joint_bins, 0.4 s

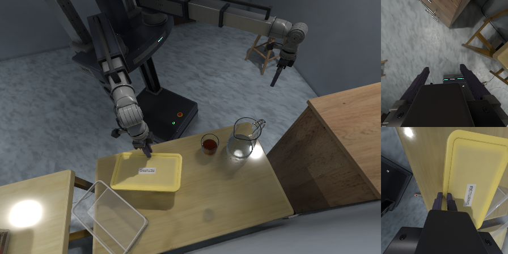R joints 34 51 51 -3 -84 -63, 477 -479 121, 5 -10 -99, 47 -87 11, 12. L joints 0 155 187 0 -90 0, 793 170 120, 0 0 -100, 0 -100 0, 80. Torso joints 600. Camera 802 -603 795, -31 40 -86, 85 52 -6

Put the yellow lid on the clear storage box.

150 149 149 127 127 152 0 128 128 128 128 128 128 255 128
